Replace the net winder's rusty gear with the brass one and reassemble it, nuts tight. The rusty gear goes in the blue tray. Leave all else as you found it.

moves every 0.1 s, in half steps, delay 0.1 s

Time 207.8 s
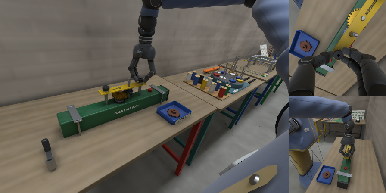C530 R505573417500600500411500545020t500478676i515520677m485521677e612465419

R496498494500598500500
R496498494500586500500t500509497i500494498m500492497
R498498495500554500500t500501500i500499500m500498500e502536516
R500498496500510500500t500499500i500501500m500501500e503542519
R501498498500458500500t500497500i500502500m500502500
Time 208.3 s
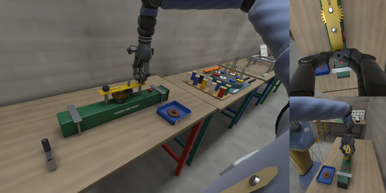C530 R505573417501600500459500591022t500477676i515521677m485522678e611470421

R501498498500420500500t500496500i500503500m500503500
R500496496500404500500t500496500i500503500m500504500e503498497
R502496496500400500500t500498500i500503500
R501496498501402498500m500502500e502492496
R502498501501402498500t500499500i500502500m500502500
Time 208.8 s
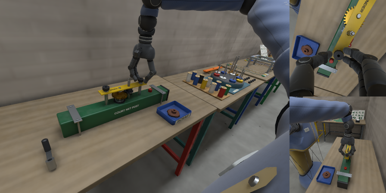C530 R505573417500600500405500531031t500472676i515525677m485527678e612471421

R500498500500404500500i500502500e502492496
R500498500500404500500t500498500
R500496500500404500500i500502500m500501500
R500496500500402500500e500492496
R498496499500404500500i500501501
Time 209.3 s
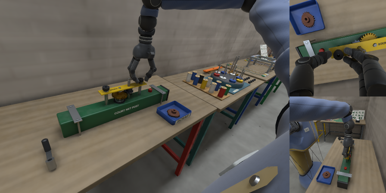C530 R505573418500600500411500454035t500471676i515528677m485528678e612470421

R497496497501404498500
R499498497501404498500e497492497
R498498499500402500500
R498496499500402500500t500500501e502490496
R499496497500402500500
